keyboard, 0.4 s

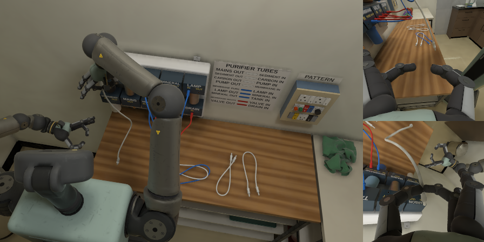R -300 827 709, -27 96 3, -90 -24 -37, 0, tips 0 -10 129, 23 77 145, 0 6 131, -23 77 145. L -429 1130 657, 93 31 -20, -25 12 -96, 27, tips 0 23 128, 23 -103 129, 0 -22 130, -23 -103 129. Base. Camera 1329, 1 83 56, 100 -2 0

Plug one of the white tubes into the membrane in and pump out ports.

R> d2 r22 w10 k1 e9 l1 L> d10 f3 w1 k6 q3 l1
